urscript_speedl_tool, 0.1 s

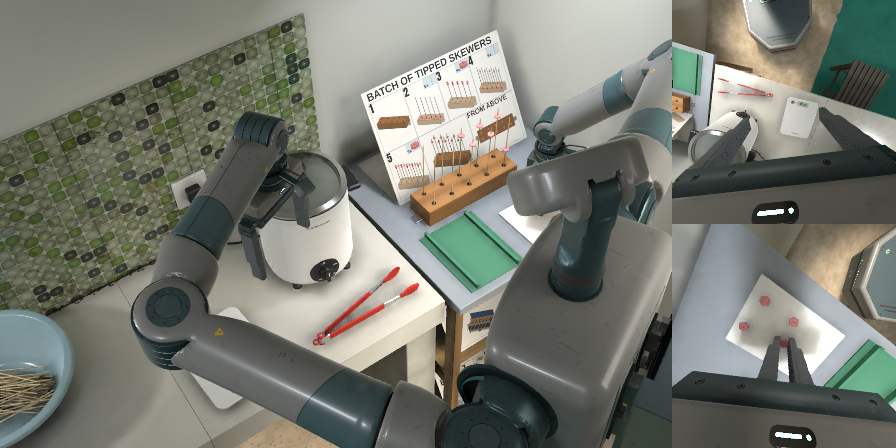R 388 1498 1396, 0 100 -1, -52 -1 -85, 14. L -182 1107 971, 0 100 0, -53 0 -85, 128. Base. Camera 1518, -6 74 68, 100 8 0

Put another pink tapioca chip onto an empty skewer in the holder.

speedl(in_tool([0.003, -0.002, -0.033, 0.00, 0.00, 0.00]), a=5) # right
rq_move(235) # right
speedl(in_tool([0.000, 0.000, 0.000, 0.00, 0.00, 0.00]), a=5) # left
rq_move(0) # left
set_base([0.000, 0.000, 0.00])
